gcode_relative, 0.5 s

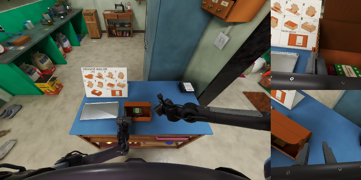R 501 -160 1039, 70 13 -70, 48 -81 34, 30. L 522 85 902, 99 2 -11, 2 -100 2, 2. Base. Head 0 50. Camera 132 -2 1629, 64 0 -77, 0 -100 0

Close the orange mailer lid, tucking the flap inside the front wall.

T1 G91 G1 X14.2 Y32.1 Z23.8 A-11.9 B8.0 C14.2 S60.5
T2 G91 G1 X0.0 Y0.0 Z0.0 A0.0 B0.0 C0.0 S3.6
